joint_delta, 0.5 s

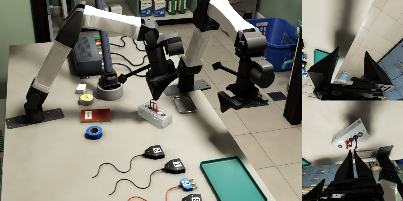R joints 69 30 74 62 84 -20, 215 96 88, 0 27 -96, -100 1 0, 8. L joints 0 24 77 78 89 4, 398 293 112, 0 -2 -100, -6 100 -2, 75. Camera 1411 -442 889, -78 34 -53, 39 92 2

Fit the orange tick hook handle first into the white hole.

R500502489518503507501
